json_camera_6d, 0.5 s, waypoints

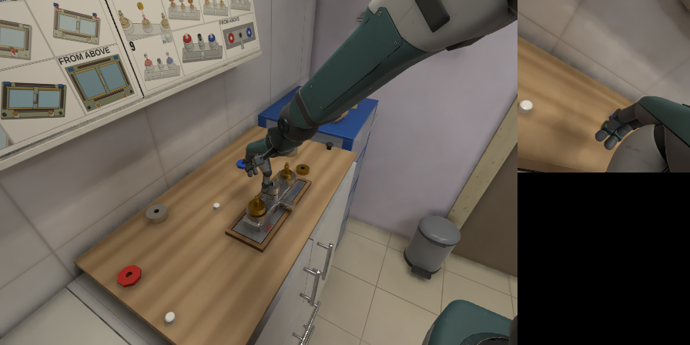R 2 14 686, 1 79 62, -53 -52 67, 57, tips 26 7 124, 24 79 126, 7 80 125. Base. Camera 553, -2 -80 -61
{"arm": {"position": [0.002, 0.014, 0.686], "rotation": [-0.847, 0.333, -0.415, -0.532, -0.521, 0.667], "gripper": 0.057, "thumb": [0.026, 0.007, 0.124], "index": [0.024, 0.079, 0.126], "middle": [0.007, 0.080, 0.125]}, "base": [0.000, 0.000, 0.000]}

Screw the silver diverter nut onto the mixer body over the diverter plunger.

{"arm": {"position": [0.028, 0.012, 0.688], "rotation": [-0.868, 0.316, -0.383, -0.497, -0.539, 0.680], "gripper": 0.045, "thumb": [0.005, 0.019, 0.123], "index": [0.024, 0.080, 0.126], "middle": [0.006, 0.080, 0.125]}, "base": [0.000, 0.000, -0.003]}
